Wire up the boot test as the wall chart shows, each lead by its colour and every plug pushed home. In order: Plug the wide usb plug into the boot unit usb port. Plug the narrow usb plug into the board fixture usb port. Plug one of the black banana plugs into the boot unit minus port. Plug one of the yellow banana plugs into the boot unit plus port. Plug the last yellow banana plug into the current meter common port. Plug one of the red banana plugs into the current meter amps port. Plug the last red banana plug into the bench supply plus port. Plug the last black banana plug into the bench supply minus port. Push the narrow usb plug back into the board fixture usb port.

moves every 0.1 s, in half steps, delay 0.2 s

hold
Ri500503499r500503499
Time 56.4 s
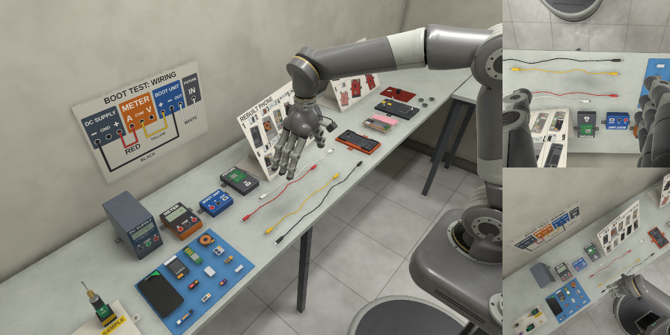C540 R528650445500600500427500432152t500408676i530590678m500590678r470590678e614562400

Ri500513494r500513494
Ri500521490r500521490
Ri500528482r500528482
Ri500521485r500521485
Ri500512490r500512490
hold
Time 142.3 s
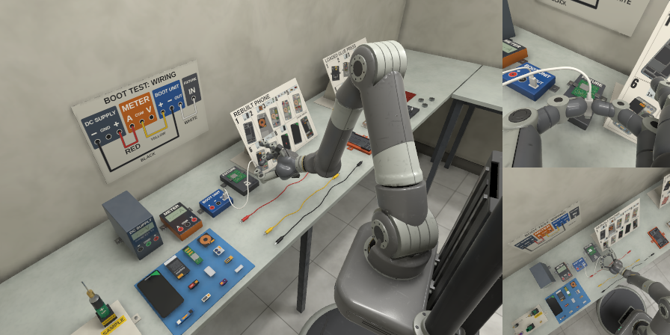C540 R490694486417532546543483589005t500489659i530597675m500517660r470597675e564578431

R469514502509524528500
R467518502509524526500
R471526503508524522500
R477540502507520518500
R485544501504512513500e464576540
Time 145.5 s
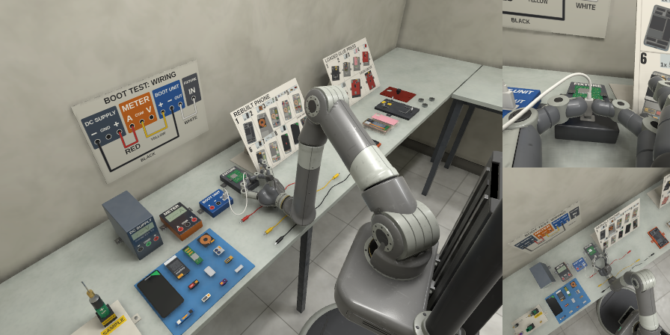C540 R480712488429503570570495571005t500489659i530595675m500517660r470596676e544613454

hold
hold
hold
hold
hold
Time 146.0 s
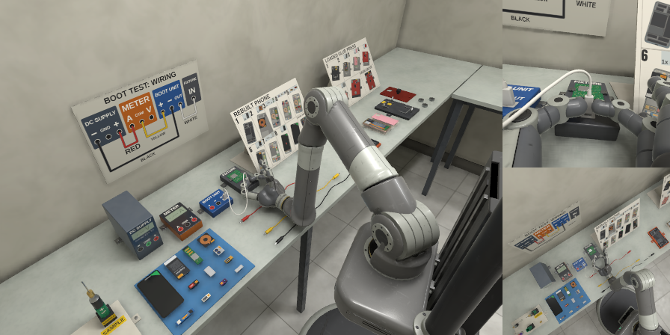C540 R480713488429503570570495571004t500489659i530594676m500517660r470594677e544614454

hold
R500502500
R500500500t500514491m500479488
Rt500505497m500492496
Rt500499500m500501500
Rt500497500m500502500
Rt500496500m500504500
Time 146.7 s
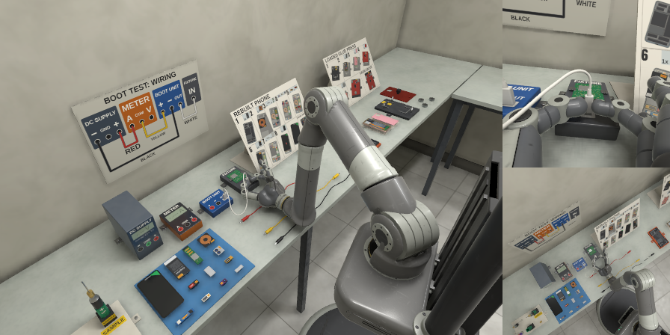C540 R481713488429504570570495571004t500489659i530594676m500517660r470594677e544614454

R500500500t500495500m500505500
Rt500491499i500515492r500515492
Ri500520489m500500501r500517491
Ri500522486m500498500r500517490
Ri500517488r500516489
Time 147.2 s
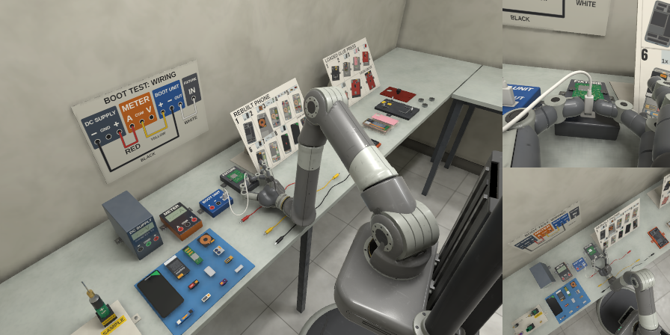C540 R481713488429504570570495571016t500483658i530600673m500522660r470601674e544614454

Ri500512491r500514490
R500494500498500500500r500511491
R500488500496500499500i500504497
R500482500494500499500r500503497
R500482502492500498500r500503497
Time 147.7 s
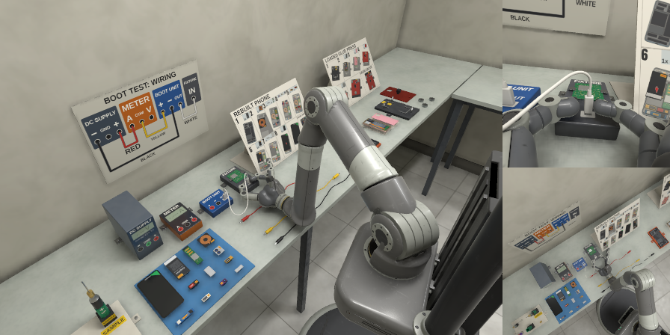C540 R481712488429505570570496571018t500479658i530624658m500520660r470622660e545612453

R499482506493500497500r500503497
R498486508493502497500r500503497
R496490509493502497500r500503497
R496494509493500497500r500503497
R499498506494500497500
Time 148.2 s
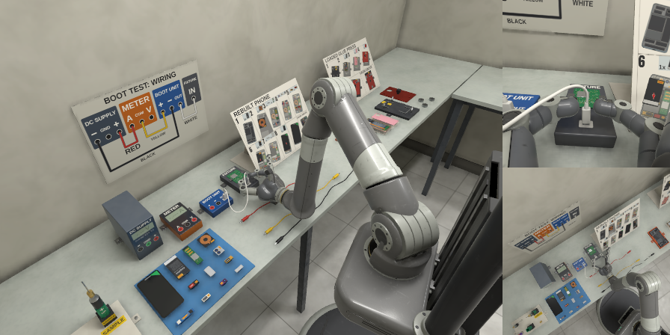C540 R480708489430511570571499571018t500479658i530625657m500520660r470619662e548604450

Rr500503497
Rr500503497
Rt500504500m500496500r500507494
Rt500505500m500495500r500508493
hold
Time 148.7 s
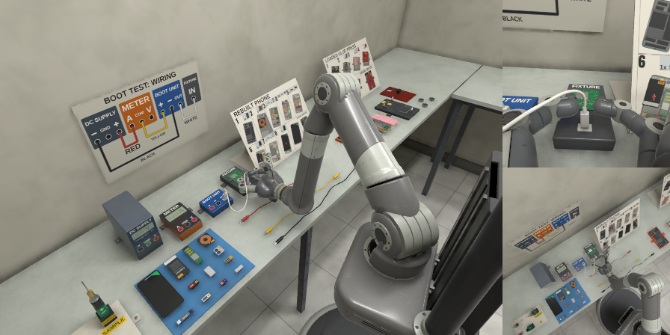C540 R480708490430514570571500571017t500479658i530624657m500519660r470617664e549602449

Rt500504500m500495500
Rt500503500m500495500
Rt500503500m500495500
Rt500504500m500495500
Rt500504500m500495500
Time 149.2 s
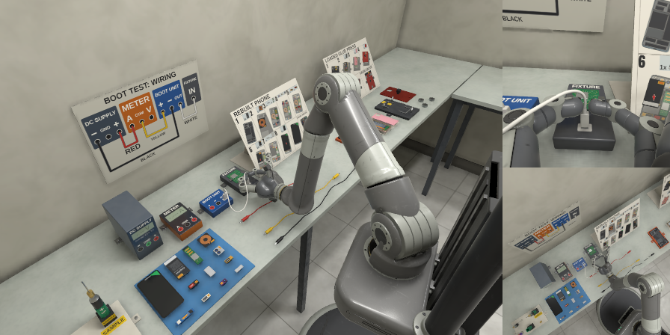C540 R480708490430514570571500571004t500485658i530624657m500511660r470621660e549602449

Rt500499500m500495500
Rt500503498m500494497r500503497
Rt500511493i500497503m500483489r500499500
Rt500518488i500493506m500475481r500496503
R502502500t500519488i500491508m500473480r500493505
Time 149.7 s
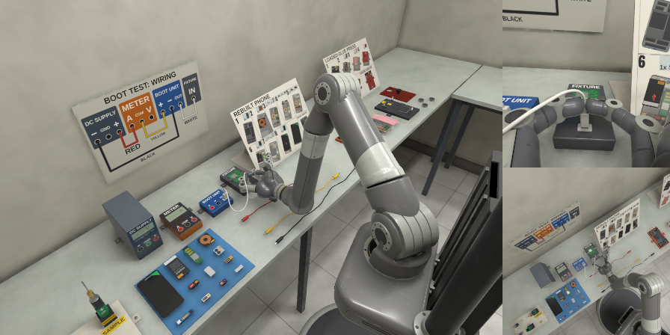C540 R480708490430514570571500571000t500486658i530624658m500508660r470621661e549602449

R507506497i500492507r500494504e507506505
R511512494t500515491i500492506m500478484r500496503
R511514496t500513493i500493505m500481487
R504516499t500510494i500497502m500484490r500503498
R500516500t500508496i500498501m500487493r500505497
